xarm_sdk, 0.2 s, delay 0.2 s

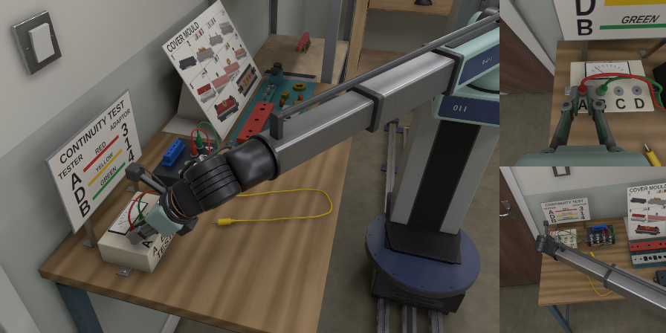R 811 -683 84, 1 -71 -70, -100 -2 1, 13. Base. Camera 1261 -314 661, -75 -24 -61, -30 95 -1
arm.set_servo_cartesian([811.0, -682.5, 84.4, 178.9, -45.2, -88.0])
arm.set_gripper_position(112)
base.move(0.0, 0.0, 0.0)

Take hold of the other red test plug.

arm.set_servo_cartesian([810.5, -683.7, 67.9, 178.7, -44.7, -87.9])
arm.set_gripper_position(0)
